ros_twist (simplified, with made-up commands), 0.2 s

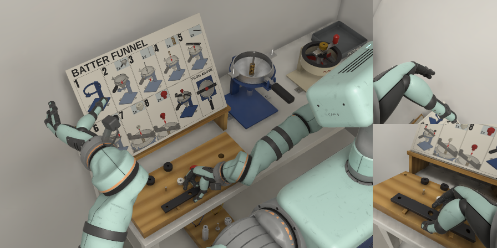R 402 101 48, 0 52 -86, 100 0 0, 22, tips 13 15 105, 13 63 106, 6 36 62. L 413 350 551, 82 -57 -5, -56 -82 14, 81, tips 13 10 103, 18 -89 104, 3 -89 105. Base. Camera -239 542 1230, 55 -37 -75, -57 -82 -1

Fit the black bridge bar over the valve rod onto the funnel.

right_twist: {linear: {x: 0.003, y: 0.001, z: -0.004}, angular: {x: 0.00, y: 0.00, z: 0.00}}
right_gripper: {position: 0.012}
right_thumb: {thumb_x: -0.001, thumb_y: 0.046, thumb_z: 0.000}
right_index: {index_x: -0.001, index_y: -0.031, index_z: 0.000}
right_middle: {middle_x: 0.000, middle_y: 0.000, middle_z: 0.000}
left_twist: {linear: {x: 0.000, y: 0.000, z: 0.000}, angular: {x: 0.00, y: 0.00, z: 0.00}}
left_gripper: {position: 0.081}
left_thumb: {thumb_x: 0.000, thumb_y: 0.000, thumb_z: 0.000}
left_index: {index_x: 0.000, index_y: 0.000, index_z: 0.000}
left_middle: {middle_x: 0.000, middle_y: 0.000, middle_z: 0.000}
cmd_vel: {linear: {x: 0.000, y: 0.000}, angular: {z: 0.00}}
